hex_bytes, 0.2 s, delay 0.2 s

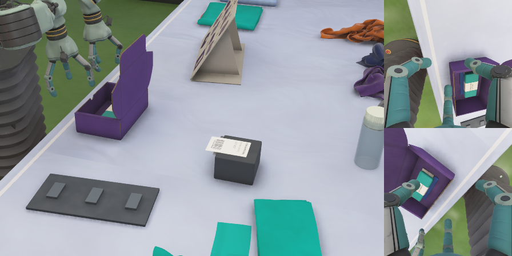R -346 696 1419, 17 98 0, -96 17 20, 114, tips 0 -65 147, 56 32 147, -56 33 147. L -283 731 1657, 18 98 0, 97 -17 14, 70, tips 0 43 145, 37 -22 146, -37 -21 145. Base. Camera 1656, 1 51 86, 100 -3 0

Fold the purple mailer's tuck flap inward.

7F17FC80380080080032680080080080080080080080080080C80880780080080082080080080080080080080080080076A9976C8
